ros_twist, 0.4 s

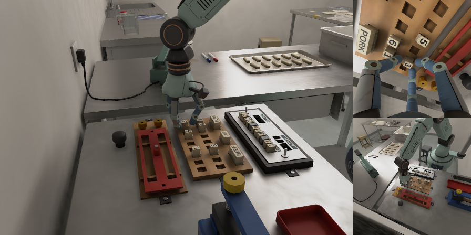R 503 -192 31, 0 0 -100, 99 10 0, 26, tips 0 -32 147, 14 8 147, -13 8 147. Base. Camera 560 527 420, -6 -89 -46, -100 8 -3

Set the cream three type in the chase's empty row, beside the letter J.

twist: {linear: {x: 0.001, y: -0.001, z: -0.002}, angular: {x: 0.00, y: 0.00, z: 0.00}}
gripper: {position: 0.021}
thumb: {thumb_x: 0.000, thumb_y: 0.012, thumb_z: 0.003}
index: {index_x: -0.007, index_y: -0.005, index_z: 0.000}
middle: {middle_x: 0.006, middle_y: -0.005, middle_z: -0.001}
cmd_vel: {linear: {x: 0.000, y: 0.000}, angular: {z: 0.000}}
